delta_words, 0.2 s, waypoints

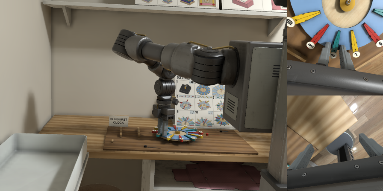R 730 230 1410, 0 100 0, 89 0 -45, 110. L 106 439 1439, 0 100 0, 55 0 -84, 23. Camera 488, 1 19 98, 100 -5 0

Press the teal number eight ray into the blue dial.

R right 0 ccw 1 L right 1 up 4 tipleft 1
